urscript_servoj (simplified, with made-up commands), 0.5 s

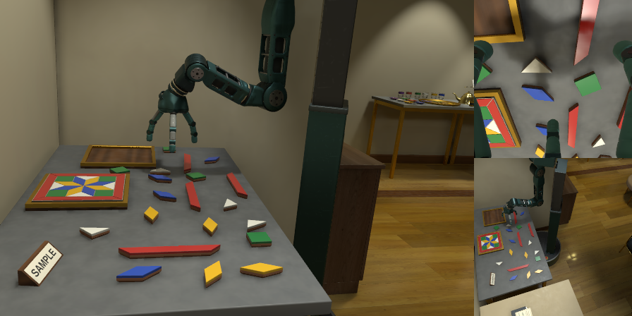R joints -38 -8 123 -28 -85 -139, 339 140 102, 0 0 -100, -99 13 0, 145, tips 0 -81 153, 70 40 153, -70 40 153. Torso joints 762. Base. Camera -150 1350 419, 22 -94 -27, -97 -24 7
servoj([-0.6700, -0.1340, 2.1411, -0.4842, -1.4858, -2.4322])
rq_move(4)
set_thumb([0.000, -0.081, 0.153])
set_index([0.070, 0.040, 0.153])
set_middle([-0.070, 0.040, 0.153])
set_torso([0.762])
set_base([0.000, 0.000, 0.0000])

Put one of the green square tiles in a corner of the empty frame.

servoj([-0.9830, -0.3047, 2.0828, -0.5461, -1.3268, -2.2383])
rq_move(68)
set_thumb([0.000, -0.066, 0.153])
set_index([0.052, 0.030, 0.153])
set_middle([-0.052, 0.030, 0.153])
set_base([0.000, 0.000, -0.0003])
